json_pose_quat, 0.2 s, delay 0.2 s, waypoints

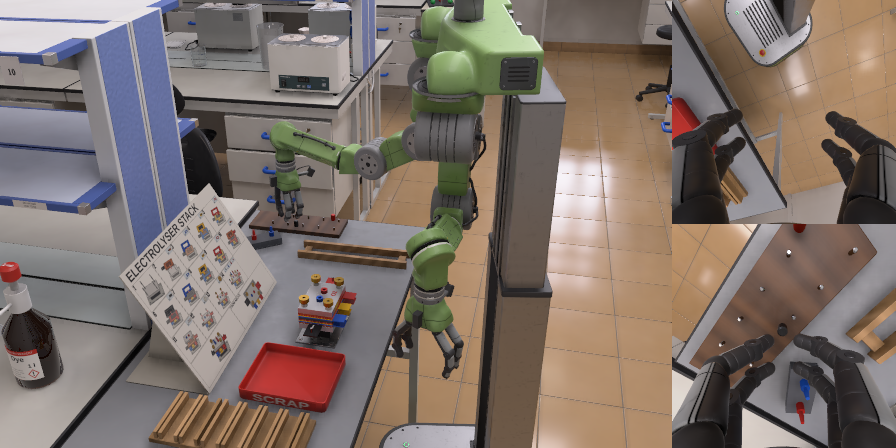R 506 -413 64, 0 1 -100, -51 86 1, 21, tips 19 -18 146, 18 19 146, -18 18 147, -18 -19 147. L 114 346 131, 0 0 -100, -83 56 0, 93, tips 18 54 147, 18 -54 147, -18 -55 146, -18 55 147. Base. Camera 180 1517 1076, 8 -88 -48, -100 -8 -4
{"right": {"position": [0.506, -0.413, 0.064], "rotation": [0.000, -0.265, 0.964, 0.006], "gripper": 0.021, "thumb": [0.019, -0.018, 0.146], "index": [0.018, 0.019, 0.146], "middle": [-0.018, 0.018, 0.147], "ring": [-0.018, -0.019, 0.147]}, "left": {"position": [0.114, 0.346, 0.131], "rotation": [0.001, 0.470, -0.883, -0.001], "gripper": 0.093, "thumb": [0.018, 0.054, 0.147], "index": [0.018, -0.054, 0.147], "middle": [-0.018, -0.055, 0.146], "ring": [-0.018, 0.055, 0.147]}, "base": [0.000, 0.000, 0.000]}

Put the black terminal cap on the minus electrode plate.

{"right": {"position": [0.506, -0.413, 0.054], "rotation": [0.001, -0.264, 0.965, 0.003], "ring": [-0.018, -0.020, 0.147]}, "left": {"position": [0.113, 0.347, 0.131], "gripper": 0.094, "index": [0.018, -0.055, 0.147], "ring": [-0.018, 0.055, 0.146]}, "base": [0.000, 0.000, -0.001]}
